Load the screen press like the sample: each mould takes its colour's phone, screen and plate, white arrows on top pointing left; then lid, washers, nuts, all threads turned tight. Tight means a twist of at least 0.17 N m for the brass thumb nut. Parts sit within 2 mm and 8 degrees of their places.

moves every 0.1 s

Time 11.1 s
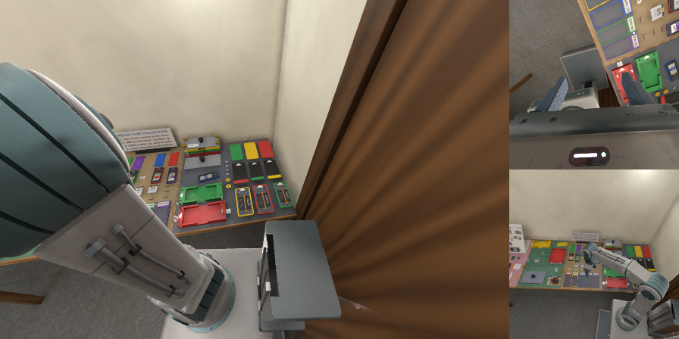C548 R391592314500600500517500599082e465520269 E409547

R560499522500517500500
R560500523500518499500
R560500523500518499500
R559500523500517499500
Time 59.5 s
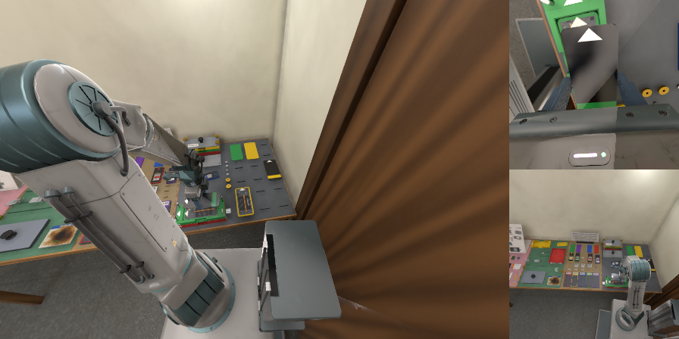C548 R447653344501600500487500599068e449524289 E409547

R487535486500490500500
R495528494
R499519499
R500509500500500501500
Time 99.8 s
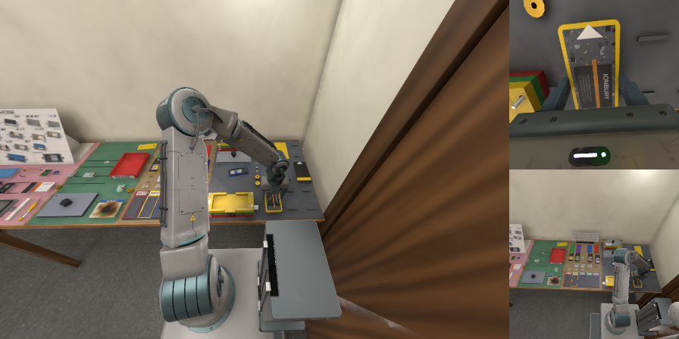C548 R522666360500600500600500507072e463548334 E409547

R478450495500479500500e479467460
R470461493500472500500
R465476493500467500500
R463487493500465500500
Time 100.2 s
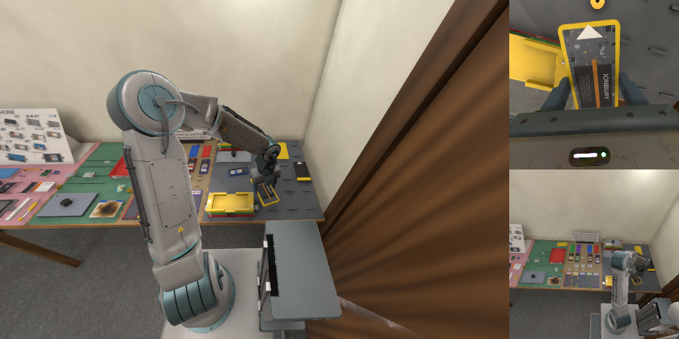C548 R513650358500600501592500538072e456535316 E409547

R463494493500465499500
R463498493500466499500
R464500492499466500500
R464500492499466501500
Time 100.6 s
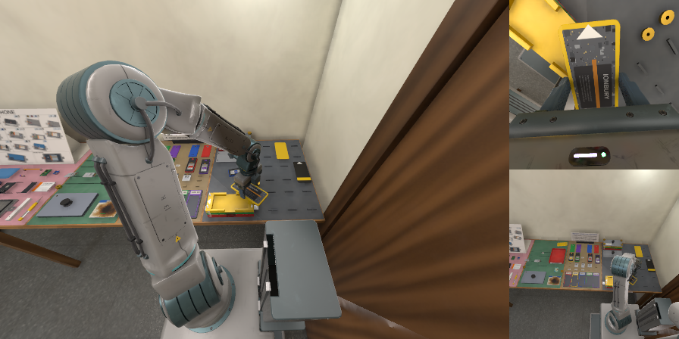C548 R495648354501600500556500583072e455528304 E409547

R464501493500466500500
R464504493500467500500
R469511493500471500500
R476520495500477501500
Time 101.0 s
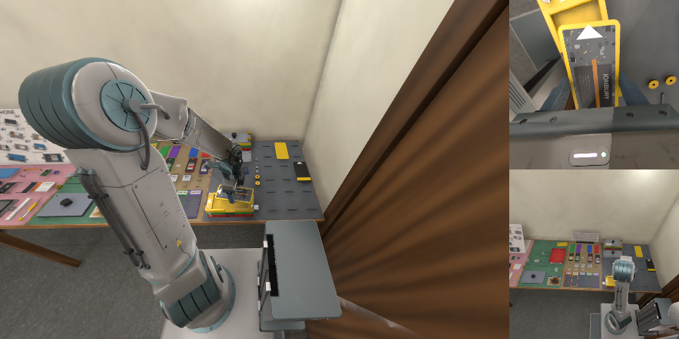C548 R481649351500600500515500599072e455526298 E409547

R484523497500485501500
R493520499
R498512500500499500500
R500505500
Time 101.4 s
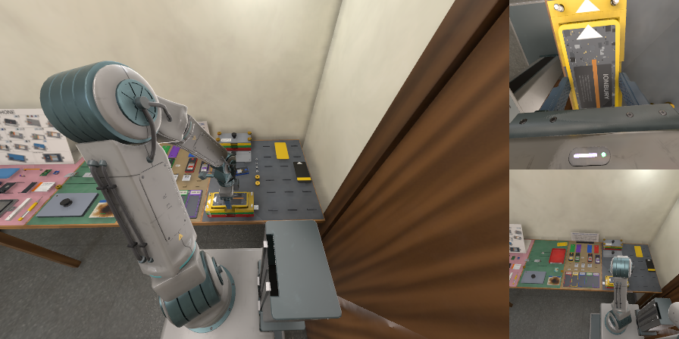C548 R476658350500600500497500600072e454528304 E409547

hold
hold
hold
R501503500e497502504
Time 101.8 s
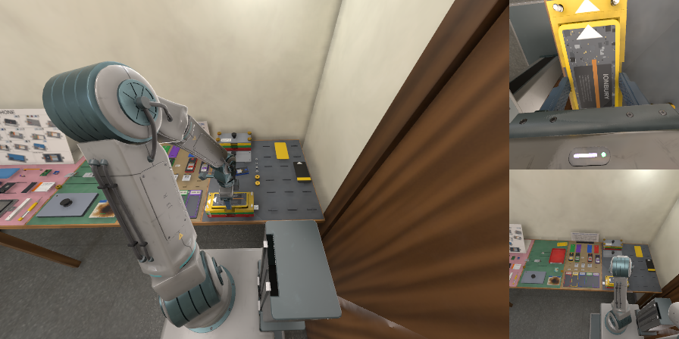C548 R476659350500600500497500600072e454529304 E409547

R501507500e497503507
R500508500e499504508
R500507500e500503507
R500507500e500503507
